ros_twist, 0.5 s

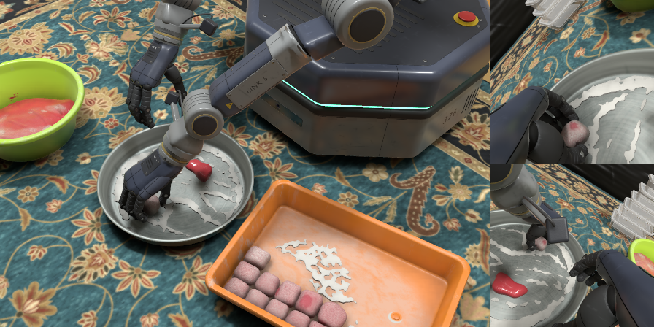R 435 -136 111, -1 21 -98, 100 5 0, 70, tips 15 4 125, 21 89 125, 4 89 125, -13 90 122, -27 91 108. L 562 -28 25, 0 0 -100, -93 36 0, 32, tips 15 -24 124, 21 -71 125, 4 -71 125, -12 -66 122, -28 -68 109. Camera 885 601 897, -45 -50 -74, -74 67 0

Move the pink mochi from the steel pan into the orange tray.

right_twist: {linear: {x: 0.000, y: 0.000, z: 0.000}, angular: {x: 0.00, y: 0.00, z: 0.00}}
right_gripper: {position: 0.070}
right_thumb: {thumb_x: 0.000, thumb_y: 0.000, thumb_z: 0.000}
right_index: {index_x: 0.000, index_y: 0.000, index_z: 0.000}
right_middle: {middle_x: 0.000, middle_y: 0.000, middle_z: 0.000}
right_ring: {ring_x: 0.000, ring_y: 0.000, ring_z: 0.000}
right_little: {little_x: 0.000, little_y: 0.000, little_z: 0.000}
left_twist: {linear: {x: 0.002, y: -0.002, z: -0.001}, angular: {x: 0.00, y: 0.00, z: 0.00}}
left_gripper: {position: 0.026}
left_thumb: {thumb_x: 0.000, thumb_y: -0.002, thumb_z: -0.002}
left_index: {index_x: 0.000, index_y: 0.004, index_z: 0.000}
left_middle: {middle_x: 0.000, middle_y: 0.003, middle_z: 0.000}
left_ring: {ring_x: 0.000, ring_y: 0.004, ring_z: 0.000}
left_little: {little_x: -0.001, little_y: 0.004, little_z: 0.000}
